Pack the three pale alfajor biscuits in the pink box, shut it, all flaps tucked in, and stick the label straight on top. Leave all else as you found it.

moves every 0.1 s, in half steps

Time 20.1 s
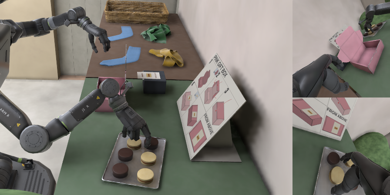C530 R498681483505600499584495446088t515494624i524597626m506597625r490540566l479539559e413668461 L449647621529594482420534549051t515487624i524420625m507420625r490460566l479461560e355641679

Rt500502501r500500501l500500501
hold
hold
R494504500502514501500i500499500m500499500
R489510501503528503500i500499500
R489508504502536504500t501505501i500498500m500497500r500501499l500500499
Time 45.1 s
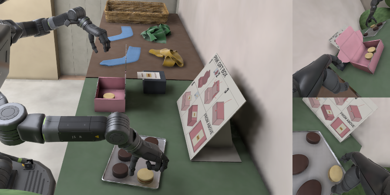C530 R508679440500600500595500530086t515496624i524597626m506597625r490540566l478539559e408632433 L449647621529594482420534549051t515487624i524420625m507420625r490460566l479461560e355641679

hold
hold
hold
hold
R497496503
R496496505
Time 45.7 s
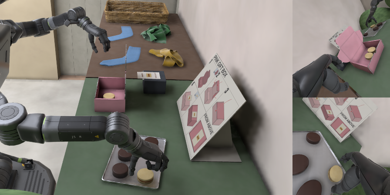C530 R508679440500600500595500530086t515496624i524597626m506597625r490540566l478539559e408632433 L449647621529594482420534549051t515487624i524420625m507420625r490460566l479461560e355641679

hold
hold
hold
R495508503t500506500i500495500m500494500
R490520505500502500500t500511500i500490500m500489500e492502494
R492526504t500512500i500489500m500488500
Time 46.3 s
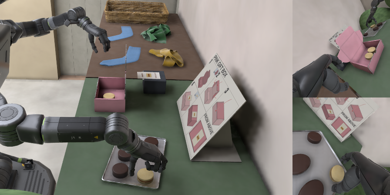C530 R507681441500600500595500530075t515502625i524592626m506592625r490540566l478539559e407633432 L449647621529594482420534549051t515487624i524420625m507420625r490460566l479461560e355641679

R494522500t500511500i500489500m500488500
R497516500t500511500i500489500m500488500
Rt500510500i500490500m500495500
Rt500498500i500495500m501500500
Rt500501500i500500499m500498500
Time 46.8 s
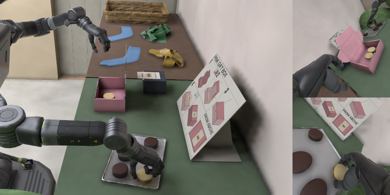C530 R506684441500600500596500529051t515513625i524578626m506580625r490540566l478539559e406634432 L449647621529594482420534549051t515487624i524420625m507420625r490460566l479461560e355641679

Rt500506499i499498499m500495499r500500498l501501499
Rt501509499r500500497l501501497
Ri499497500
Rt500509499i500495500m500494499r500500497l500500498
Rr500500497l500500498
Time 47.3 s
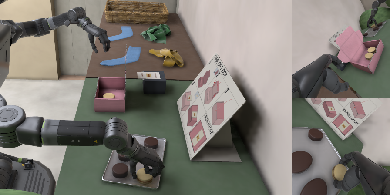C530 R506684441500600500596500529050t515513624i524578625m506579625r490540563l479540556e406634432 L449647621529594482420534549051t515487624i524420625m507420625r490460566l479461560e355641679

Rl500500498
Rr500500497l501501498
R497478500
R497442500m500495499r500501497l500501498
R494408510
